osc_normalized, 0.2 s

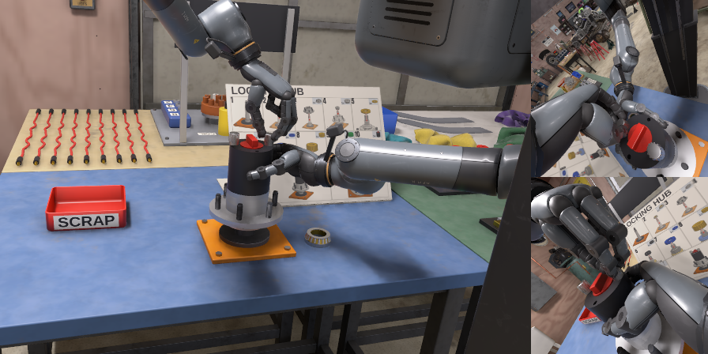R 478 18 164, 41 87 -26, 91 -42 0, 77, tips 17 1 124, 28 94 125, 6 95 124, -17 94 121. L 471 -12 233, 0 1 -100, 70 72 0, 10, tips 17 -34 122, 25 -60 124, 6 -61 123, -14 -42 56. Base. Camera -294 539 505, 76 -55 -36, -56 -83 8

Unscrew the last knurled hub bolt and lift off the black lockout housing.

[0.000, 0.000, 0.000, 0.000, 0.000, 0.000, -0.30, 0.000, 0.000, 0.000, 0.000, 0.000, 0.006, 0.000, -0.006, 0.006, 0.000, 0.000, 0.000, 0.002, 0.001, 0.000, -0.009, -0.006, 0.653, 1.00, 0.000, 0.000, 0.000, 0.000, 0.000, 0.000, 0.000, 0.000, 0.000, 0.000, 0.000, 0.000, 0.000, 0.000, 0.000]
